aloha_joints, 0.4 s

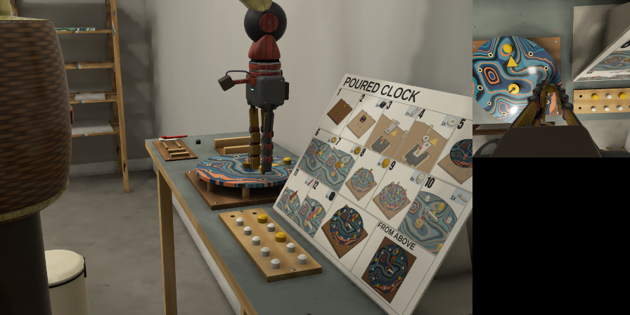R joints 12 38 41 80 1 20 -12, 573 -113 84, 0 0 -100, -1 -100 0, 17. Torso joints 472. Base. Camera 200 -1029 369, 31 91 -27, 95 -32 -1
[0.209, 0.670, 0.720, 1.396, 0.010, 0.354, -0.205, 0.13, 0.472, 0.000, 0.000, 0.000]

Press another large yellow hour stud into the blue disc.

[0.212, 0.672, 0.723, 1.396, 0.010, 0.348, -0.208, 0.00, 0.472, 0.000, 0.000, 0.000]
